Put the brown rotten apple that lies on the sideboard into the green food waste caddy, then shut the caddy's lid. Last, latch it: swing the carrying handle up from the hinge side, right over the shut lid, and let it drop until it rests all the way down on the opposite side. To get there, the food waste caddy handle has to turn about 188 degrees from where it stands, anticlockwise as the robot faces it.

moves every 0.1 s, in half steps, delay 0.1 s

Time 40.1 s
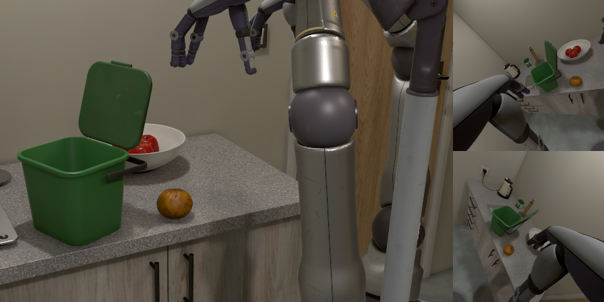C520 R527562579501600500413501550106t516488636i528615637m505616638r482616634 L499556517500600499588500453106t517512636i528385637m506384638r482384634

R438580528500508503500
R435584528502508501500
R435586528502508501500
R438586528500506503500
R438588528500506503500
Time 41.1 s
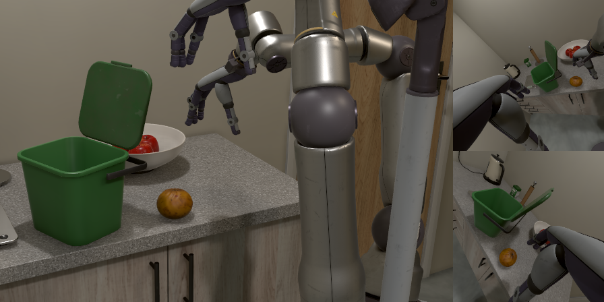C520 R495609595500600499420500560106t516488636i528615637m505616638r482616634 L499556517500600499588500453106t517512636i528385637m505384638r482384634

R437590530500506503500
R437588530500506503500
R440586530499506504500
R445584526
R455578521500502503500
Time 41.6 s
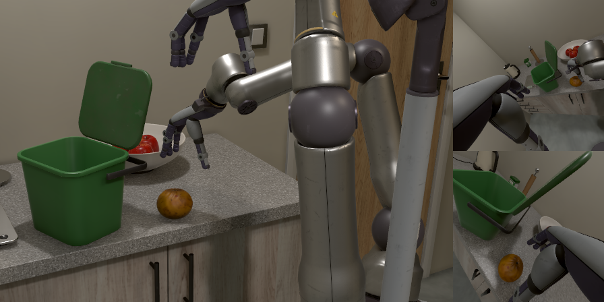C520 R478633603498600498423500564106t516488636i528615637m505616638r482616634 L499556517500600499588500453106t517512636i528385637m506384638r482384634

R467568514500502503500
R478558507499502502500
R489538504499500502500
R496516502
R500502500
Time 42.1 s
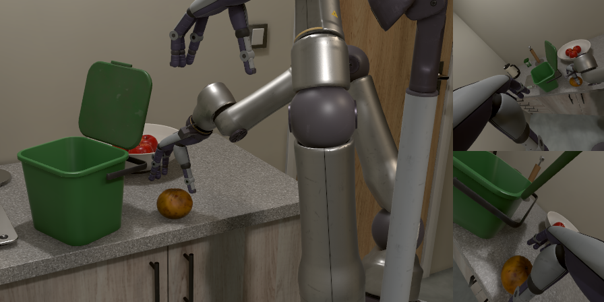C520 R472648606497600497424500565106t516488636i528615637m505616638r482616634 L499556517500600499588500453106t517512636i528385637m506384638r482384634

hold
hold
R500514500t500502500i500499500r500497500
R500536500t500507502i500496501m500498500
R502550501t500502501i500498501m500497500
R502550501
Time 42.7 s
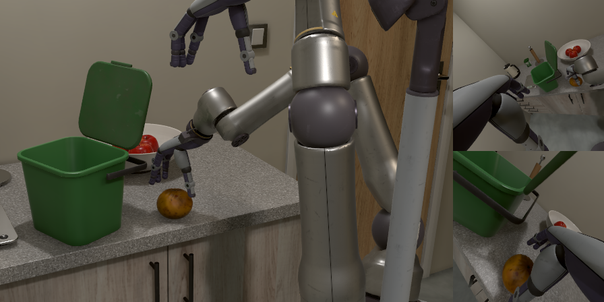C520 R472651606497600497424500564106t517491636i528613638m505615638r483613634 L499556517500600499588499453106t517512636i528385637m506384638r482384634

R502546501
R501538498
R501524498
R500508500
hold
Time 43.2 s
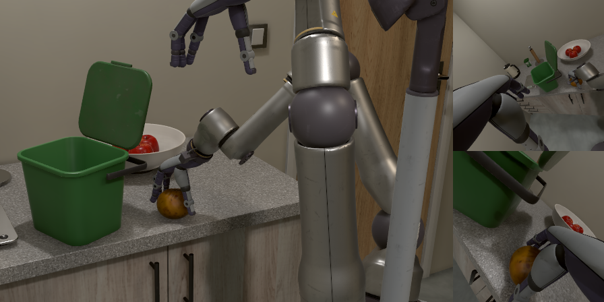C520 R472662605497600497424500564106t516491637i528612638m505613638r483613634 L499556517500600499588500453106t517512636i528385637m506384638r482384634

hold
R500500500t500502500i500498500m500497500r500497500
Rt500504500i500496500m500495500r500495500
Ri500496500m500495500
Ri500496500m500495500r500495500
Ri500496500m500495500r500495500
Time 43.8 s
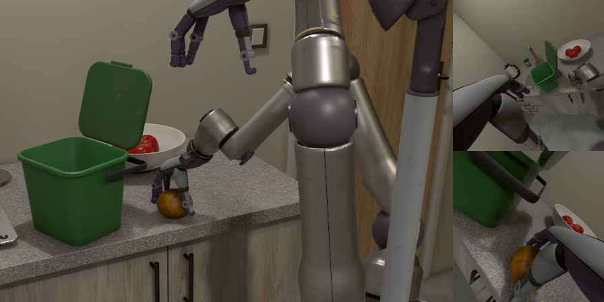C520 R472662606497600497424500564099t516493636i528609638m506609638r483609634 L499556517500600499588499453106t517512636i528385637m505384638r482384634

Ri500496500m500495500r500495500
Rt500494499i500496500m500499500r500495500
Ri500496500m500501500r500495500
Ri500496500m500501500r500495500
Ri500496500r500495500
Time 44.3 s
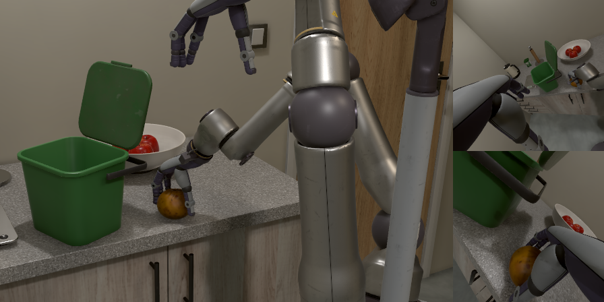C520 R472662606497600497424500564097t516490636i527602638m505605638r484601634 L499556517500600499588499453106t517512636i528385637m505384638r482384634

Rt500505501i500501500m500499500r500499500
Rt500509502i500499500m500498500r500501500
Rt500512502i500496500m500496500r500501500
Rt500511502i500495500
Rt500508501i500495500m500497500r500499500
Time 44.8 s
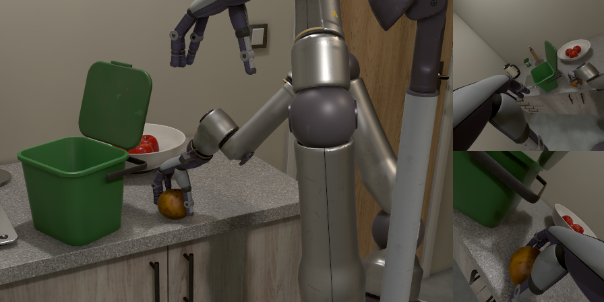C520 R472662606497600497424500564087t516498638i527600638m506603638r484598634 L499556517500600499588499453106t517512636i528385637m506384638r482384634

Ri500495500m500497500r500498500
R500496500m500496500
R501478498
R504456493502500501500t500506500i500495500r500499500
R513436479503500503500
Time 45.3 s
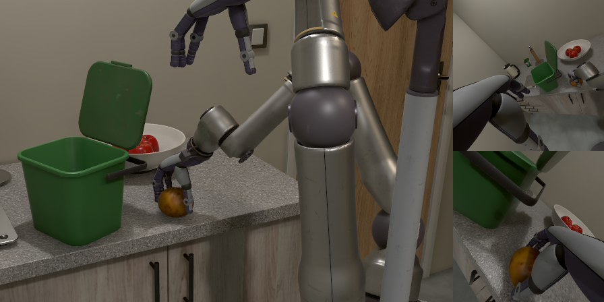C520 R473660605497600497424500565083t516500638i527598638m505601638r484597634 L499556517500600499588499453106t517512636i528385637m505384638r482384634

R520422465505500504500t500507500
R523414449505498504500
R523414438505498504500t501508501i500494501m500496500r500498500
R514416430506498505500
R499422428506496505500
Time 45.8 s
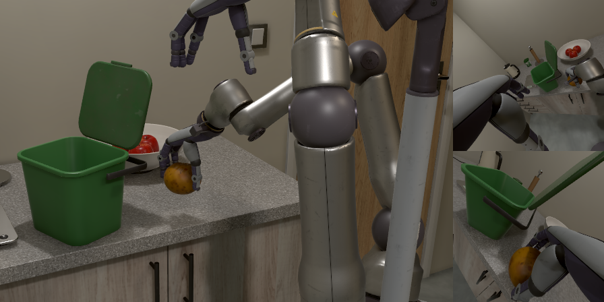C520 R478638593493600501423494564082t517500638i527597638m505601638r484596634 L499556517500600499588499453106t517512636i528385637m505384638r482384634

R482424426506494505500
R467426429505492507500t500509501i500495500
R450428435503492505500
R438432449503494505500
R424440471502494507500
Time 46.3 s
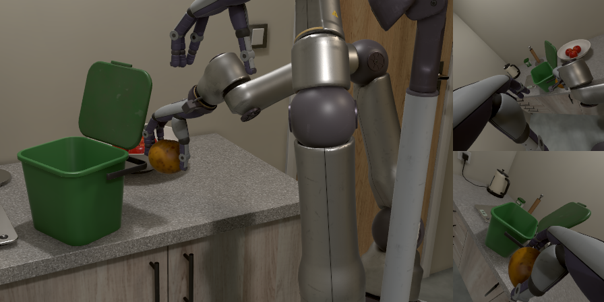C520 R469618575487599505420486559082t517500638i527597639m506600638r484595634 L499556517500600499588499453106t517512636i528385637m506384638r482384634

R411446489501494508500
R411460510499494507500
R414472523499496507500
R427482529499498507500
R442490527499498507500
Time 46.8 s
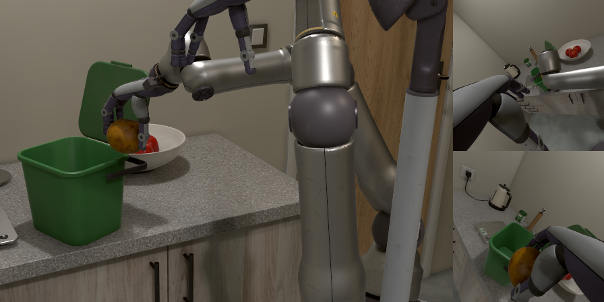C520 R446607575481598505419482555082t517500638i527597638m506600638r484595634 L499556517500600499588500453106t517512636i528385637m505384638r482384634

R471494518t499509501
hold
hold
hold
R480504514499498502500
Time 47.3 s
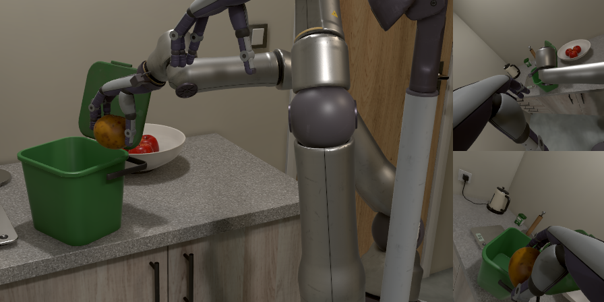C520 R441607579479598504419480555082t516500638i527597638m505600638r484595634 L499556517500600499588500453106t517512636i528385637m505384638r482384634

R455510530496498502500
R439524542494498500500
R433534543496498502500
R435554538494500500500
R442570527493500496500
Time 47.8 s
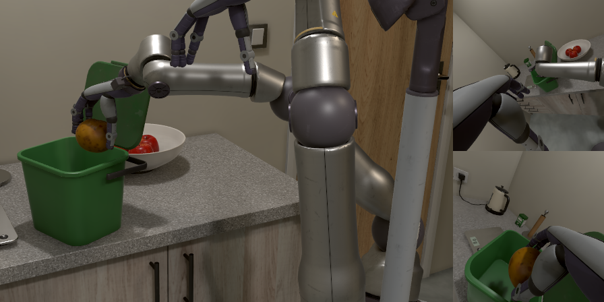C520 R427613588478598500418481554082t516500638i527596638m506600638r484595634 L499556517500600499588500453106t517512636i528385637m505384638r482384634

R454582513494498492500
R465592501494496489500
R478594494492496488500
R487592491492496488500
R492586491492496488500
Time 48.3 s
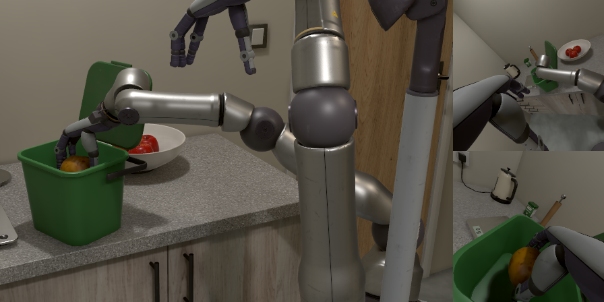C520 R417640589488599492415494552082t516500638i527596638m506600638r484595634 L499556517500600499588500453106t517512636i528385637m506384638r482384634

R495580493492498488500
R498566496492498491500t501510501
R500554497492498491500
R502538501492498493500
R500528500495498496500
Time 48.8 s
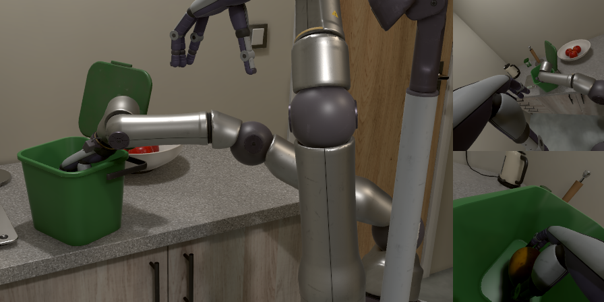C520 R417656587497599485414505551082t516500638i527597638m506600638r484595634 L499556517500600499588500453106t517512636i528385637m506384638r482384634

R502512501
hold
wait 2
R500498500t500507501i500496500
Rt500502500i500499500m500499500
Rt500499500i500501500m500501500r500501500
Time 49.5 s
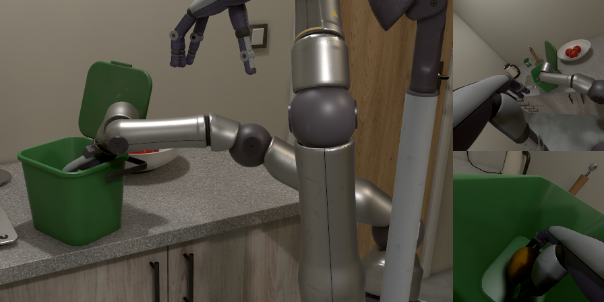C520 R417659588498599483414507550082t516500638i527597638m505600638r484595634 L499556517500600499588499453106t517512636i528385637m506384638r482384634

Rt500499500i500501500m500502500r500502500
Rt500499500i500502500m500502500r500503500
Rt500498500i500503500m500502500r500503500
Rt500494499i501507500m500507500r499507500
Rt500493499i501509500m500508500r499511500
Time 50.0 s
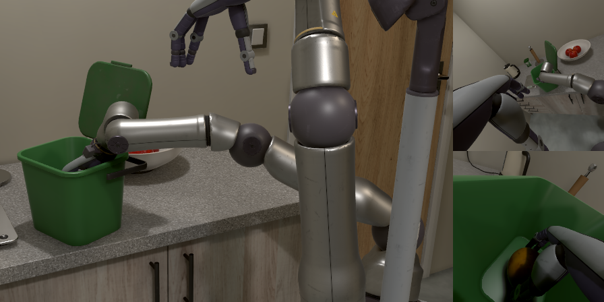C520 R417659588498599483414507550088t516497637i527599638m506603638r484598634 L499556517500600499588499453106t517512636i528385637m506384638r482384634

Ri501508500r499511500
Rt500499500
R500496500t500502501i500502500
R500478500502502501500
R502454501503506505500
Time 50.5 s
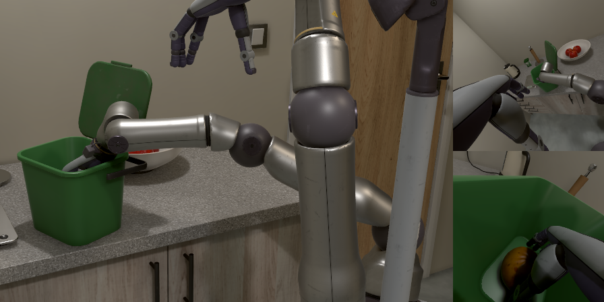C520 R417658588498599483414507550103t516491637i528610638m505611638r483611634 L499556517500600499588499453106t517512636i528385637m505384638r482384634

R503426505504510511500
R506408508505512515500
R512398511507514517500
R516394512505516515500
R521392510505516515500
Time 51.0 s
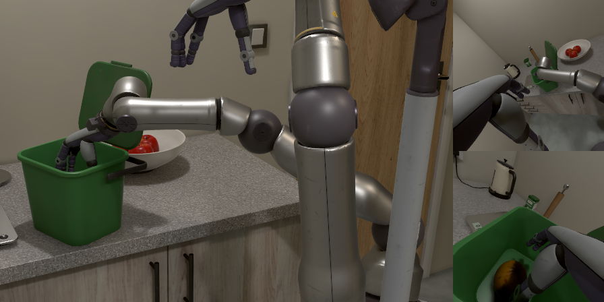C520 R418638589486598488419495558101t516493637i528610638m505611638r483611634 L499556517500600499588499453106t517512636i528385637m506384638r482384634

R525392508505516518500
R533394505505516518500
R540398503507518519500
R549398498507518522500
R554402496506518524500
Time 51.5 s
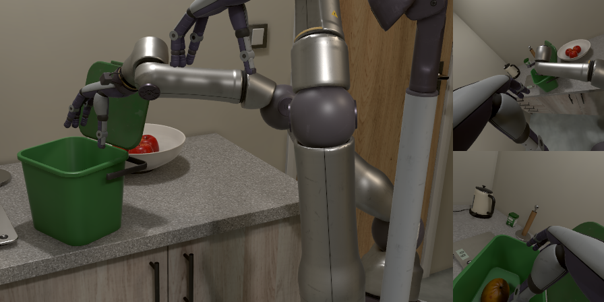C520 R427606591467594498433478570101t516493637i528610638m505611638r483611634 L499556517500600499588499453106t517512636i528385637m506384638r482384634

R558406498506518524500
R564408500507520525500
R571414504506522527500
R576426510503524527500
R579454532500528524500
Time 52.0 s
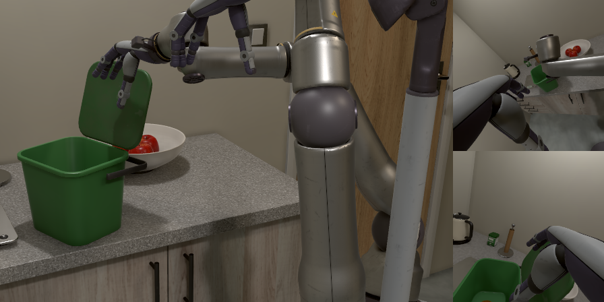C520 R441583592448585511452461578101t516493637i528610638m506611638r483611634 L499556517500600499588499453106t517512636i528385637m506384638r482384634

R577488549496530523500
R566526561494530522500
R548554558493528520500
R515568537494522516500
R485562514497512513500
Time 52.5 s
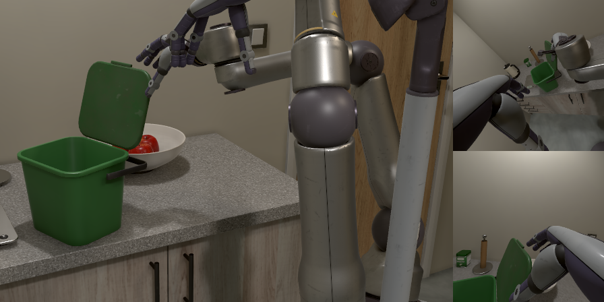C520 R459582604436573524483456588101t516493637i528610638m506611638r483611634 L499556517500600499588499453106t517512636i528385637m506384638r482384634

R459550496501506508500
R448532484505500504500
R438520467509494502500
R439510460511490502500
R438508446516486500500
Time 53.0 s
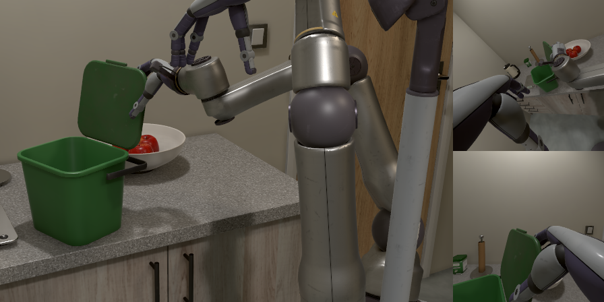C520 R447594601431567528489452587101t516493637i528610638m505611638r483611634 L499556517500600499588500453106t517512636i528385637m505384638r482384634

R443508437517482499500
R446518431515484498500
R447532433514490499500
R453546438510494501500
R461554447504496501500
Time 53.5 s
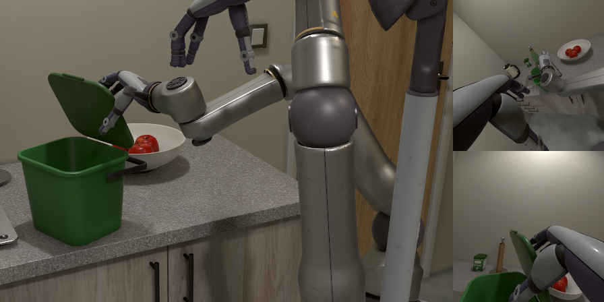C520 R433598586429564529479441578101t516493637i528610638m505611638r483611634 L499556517500600499588500453106t517512636i528385637m506384638r482384634

R469550454503496500500
R474542454
R487528448498496499500
R496520444497496497500
R503514444497496497500
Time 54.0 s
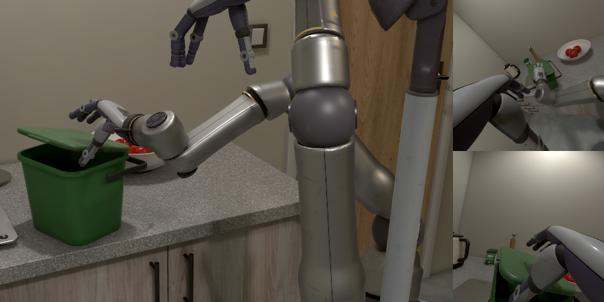C520 R425610572428564528476440576102t516492637i528610638m505611638r483611634 L499556517500600499588499453106t517512636i528385637m505384638r482384634

R499518443497494497500
R491524450497494497500
R483530456
R478532462498496499500
R478530467498496499500
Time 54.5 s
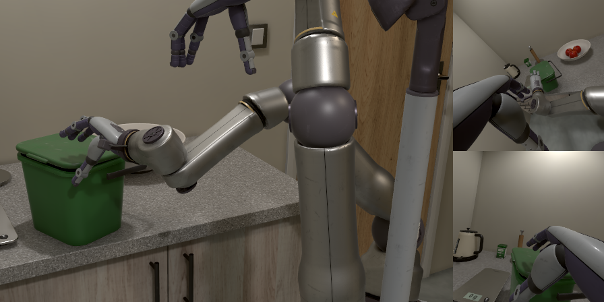C520 R423616558429566523471442576102t516492637i528610638m505611638r483611634 L499556517500600499588499453106t517512636i528385637m505384638r482384634

R488528484
R495528493
R498524499
R497524497
R497524497
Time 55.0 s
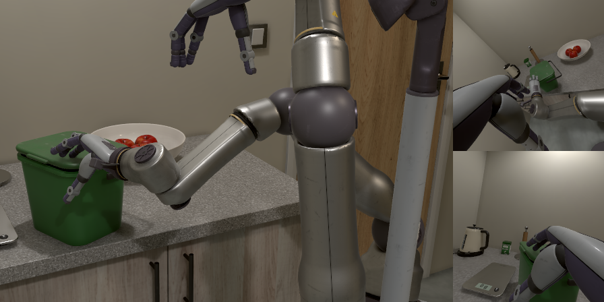C520 R420623553428566522470442576102t516492637i528610638m505611638r483613634 L499556517500600499588500453106t517512636i528385637m506384638r482384634

R496524499r500496501
R496520499
R496518499r501493502
R496518502r501491502
Rr501488503
